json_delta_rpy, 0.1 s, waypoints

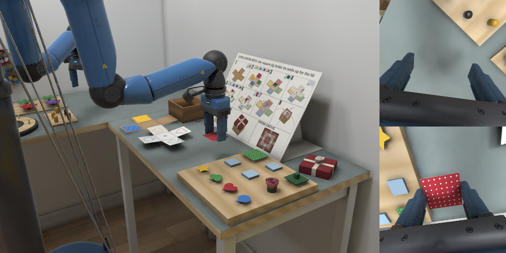R 417 -338 84, 0 -1 -100, 26 96 -1, 60. L 361 373 128, 0 0 -100, -25 97 0, 94. Base. Camera -368 -1041 533, 64 67 -37, 71 -70 -3

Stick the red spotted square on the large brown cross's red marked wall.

{"right": {"position": {"x": 25.0, "y": 84.0, "z": 0.0}, "rotation": {"roll": 0.7, "pitch": -0.1, "yaw": 0.7}, "grip": 0.62}, "left": {"position": {"x": 0.1, "y": -0.3, "z": -0.6}, "rotation": {"roll": 0.0, "pitch": -0.1, "yaw": -0.2}}, "base": {"forward": 0.0, "left": -0.2, "turn_left": 0.0}}
